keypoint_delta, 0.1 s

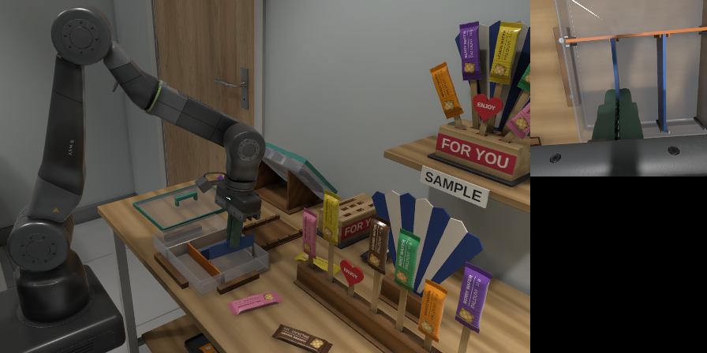R -66 559 896, -12 99 -8, -60 -1 80, 2. Base. Camera 628, 0 41 91, 100 -1 0

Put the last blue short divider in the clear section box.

R503503502497501503502501496
